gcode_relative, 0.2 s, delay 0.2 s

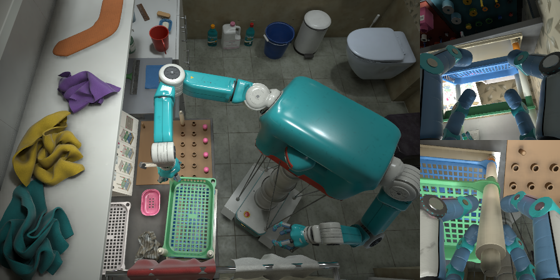R 424 -392 311, 1 0 -100, -99 12 -1, 33, tips 0 -24 122, 23 0 123, 0 22 122, -22 0 122. L 354 79 196, 37 -53 -76, 46 82 -34, 50, tips 0 32 123, 32 0 123, 0 -32 123, -32 0 123. Base. Camera 601 -95 1316, -35 -24 -91, -59 81 1

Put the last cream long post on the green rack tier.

T1 G91 G1 X-0.6 Y-0.1 Z12.4 A0.0 B0.0 C0.0 S50.1
T1 M100 (middle) 0.0 0.9 -0.2
T2 G91 G1 X0.0 Y0.0 Z0.0 A0.0 B0.0 C0.0 S50.5
